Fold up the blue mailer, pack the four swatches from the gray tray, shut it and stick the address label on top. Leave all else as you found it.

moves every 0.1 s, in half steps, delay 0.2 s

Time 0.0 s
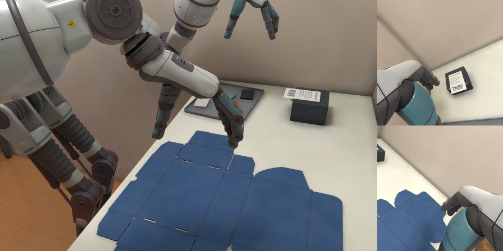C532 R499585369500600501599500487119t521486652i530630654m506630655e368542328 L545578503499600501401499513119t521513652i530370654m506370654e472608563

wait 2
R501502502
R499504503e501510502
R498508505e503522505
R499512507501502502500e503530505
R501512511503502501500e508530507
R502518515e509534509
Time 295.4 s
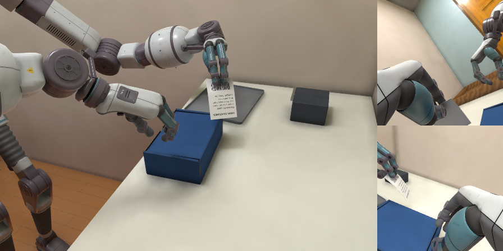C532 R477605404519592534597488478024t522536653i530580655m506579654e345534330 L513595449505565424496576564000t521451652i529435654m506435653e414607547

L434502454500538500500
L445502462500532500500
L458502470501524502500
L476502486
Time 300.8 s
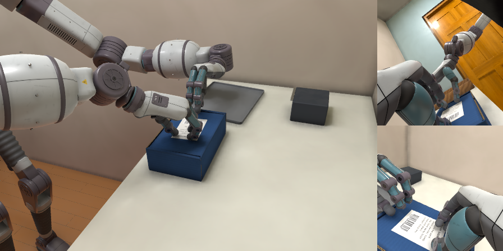C532 R490621428520592534597486482025t522536653i530580655m506581655e362548347 L499616456476565428521576562042t522477654i530415655m506415655e418604545

L500548496508500498500
Rm499501501 L499534487t499498499
R500514504 L498518485t500498499
R505510518
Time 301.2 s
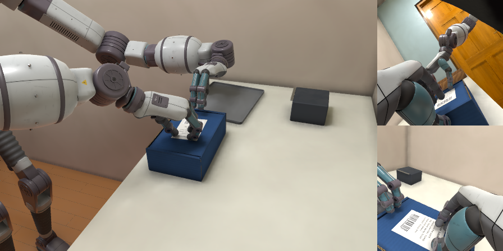C532 R490621427520592535597486482025t522536653i530580655m506581655e362548347 L501623464478574437523567570036t522471654i530415655m506415655e419601549

R510510535m500502502e522498522
R516508553m501502502
R518508557
R518510557
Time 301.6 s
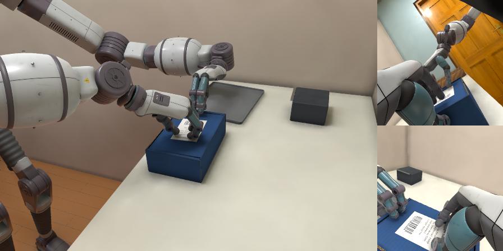C532 R491621430519592534597486481024t522536653i530580655m505580654e364548349 L501624463479575437524566571034t521469653i530415655m506415655e419602548

R516508550m501503502
R513508541e523504529
R507498526 L502494504t499501501
R499478507 L504474516
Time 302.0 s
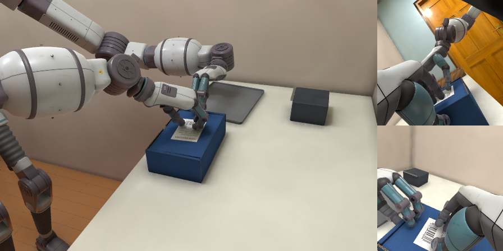C532 R494621441519592534597487482024t522536653i530580655m506579654e370550356 L501625463479575437524566571033t522469653i530415655m506415655e419602548

R486464478 L499448530
R464460447m499499499e464468447 L483424544t500499500
R447470429m499498498e449468432 L474422544
R446470423 L476436536
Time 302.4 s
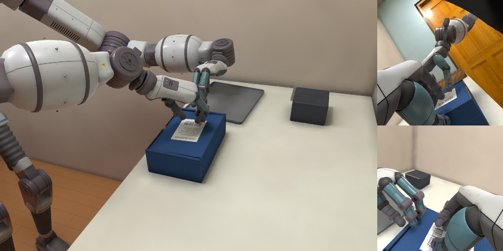C532 R495616443519592535597487482025t522536653i530580655m506582656e370547356 L502619466479574437523567571034t521470654i530415655m506415655e419601551

R448472423m500499499 L488460523
R451474424e438468441 L497486511
R451474424e437462444
R448472423e435464445
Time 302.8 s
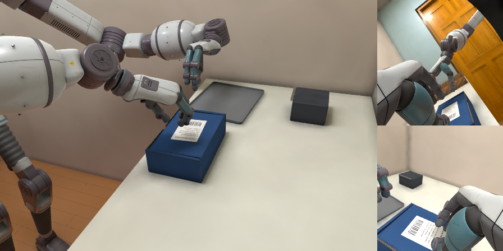C532 R483609427519592535597487481024t522536653i530580655m506580654e358542342 L497605474479575437524566571034t521469654i530415655m506415655e417600560

R451476431e440470453
R463478445
R477486467 L500498500
R490500485
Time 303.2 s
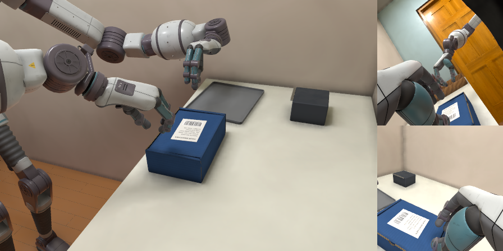C532 R473604411519592535597487481024t522536653i530580655m506580654e344535330 L497605474479574437523567571034t521469654i530415655m506415655e417600560

hold
hold
hold
R497496499t500496500i500503500m500504500 L496496502t500502500i500498500m500497500
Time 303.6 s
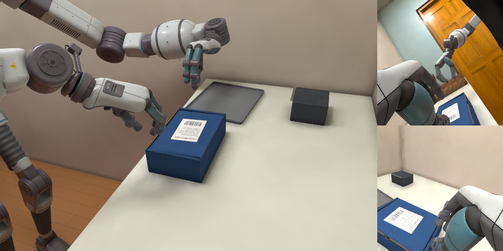C532 R470602406519592535597487481024t522536653i530580655m506580654e340533327 L497605474479574437523567571034t521469654i530415655m506415655e417599560

R494490501t500493500i500507500m500507500 L496490505t500506500i500494500m500494500
R491484500t500490500i500510500m500510500 L494486506t500509500i500491500m500491500
R488482500t500489500i500511500m500511500 L492482507t501511500i500489500m500489500
R488482500t500489500i500511500m500511500 L490480508t501511500i500489500m500489500
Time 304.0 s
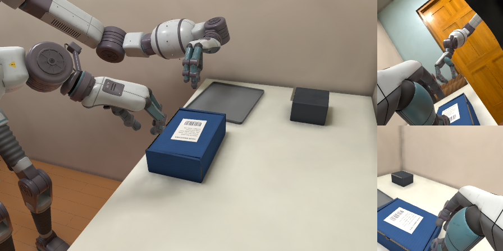C532 R469601406518592535597488482030t522533653i530583655m506584654e339532327 L497604475479574437523567571038t521471654i530413655m506413655e416599561

R487482501t500488500i500511500m500511500 L489480509t500511500i500489500m500489500
R487480501t500488500i500511500m500511500 L490482508t500511500i500489500m500489500
R488478500t500488500i500511500m500511500e492480493 L491482509t500512500i500489500m500489500
R488480500t500489500i500511500m500511500 L491480509t500512500i500489500m500489500
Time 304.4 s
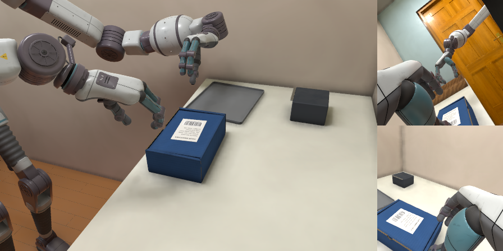C532 R466597406518592535597487482057t521519653i530597655m506597654e337531326 L495600476479575437524567571065t521484654i530399655m506399655e415599563

R488482500t500489500i500511500m500511500 L491480509t500512500i500489500m500489500
R491486500t500489500i500511500m500511500 L492484507t500511500i499489500m500489500
R493486499t500488500i500511500m500511500 L495488503t500511499i499490499m500489499
Rt500489500i500511500m500511500 L498494501t500510498i500491499m500489500
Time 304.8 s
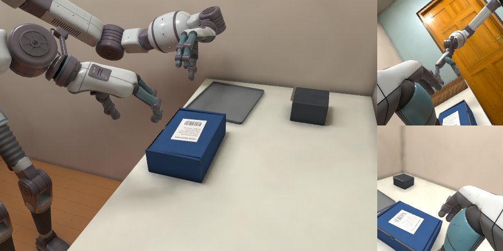C532 R464593406518592535597487482082t521507653i530609655m506609654e335527324 L493596478479575437524567571090t521497654i530387655m506387655e414598566

Rt500489499i500509499m500511500 Lt500507498i500493499m500492500
Ri500507499m500509500
Rt500496499
hold
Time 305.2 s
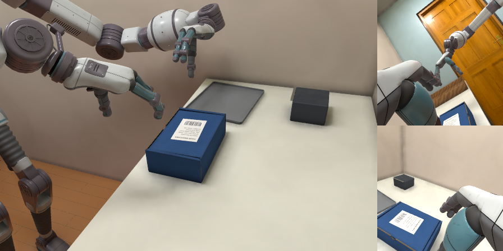C532 R463591406518592535597488482115t521490653i530626655m505625655e334526324 L492594479479574437524567571119t521512652i530371654m505372655e414598567

hold
hold
hold
hold
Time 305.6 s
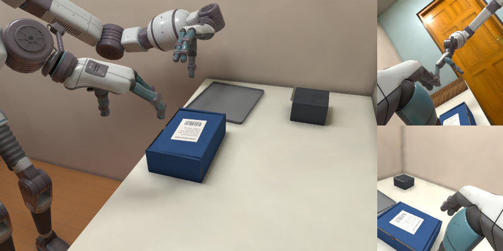C532 R463591406518592535598488482119t521486652i530629653m505631655e334526324 L492594479479574437524567571119t521513652i530372654m505370655e414598567

hold
hold
hold
hold
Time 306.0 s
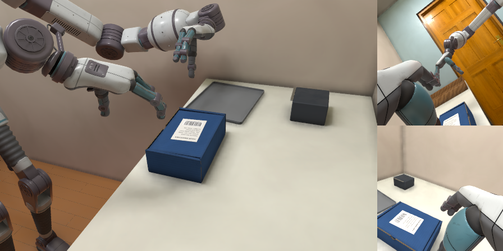C532 R463591406518592535598488482119t521486652i530629653m505631655e334526324 L492594479479574437524567571119t521513652i530372654m505370655e414598567

hold
hold
hold
hold
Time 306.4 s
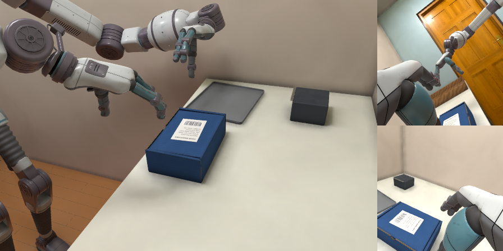C532 R463591406518592535598488482119t521486652i530630653m505631655e334526324 L492594479479574437524567571119t521513652i530372654m505370655e414598567

done
